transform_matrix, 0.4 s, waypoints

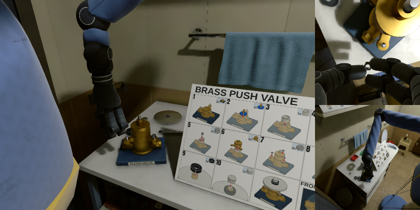R 547 95 910, 0 -1 -100, -44 -90 1, 1, tips 0 -13 160, 15 12 161, -15 7 159. Camera 69 -281 1276, 84 36 -42, 37 -93 -4
matrix: 0.896 -0.444 -0.003 0.547 -0.444 -0.896 -0.005 0.095 0.000 0.006 -1.000 0.910; gripper: 0.001; thumb: 0.000 -0.013 0.160; index: 0.015 0.012 0.161; middle: -0.015 0.007 0.159

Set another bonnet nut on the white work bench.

matrix: 0.896 -0.443 -0.001 0.529 -0.443 -0.896 -0.005 0.142 0.001 0.005 -1.000 0.860; gripper: 0.000; thumb: 0.000 -0.011 0.158; index: 0.015 0.006 0.158
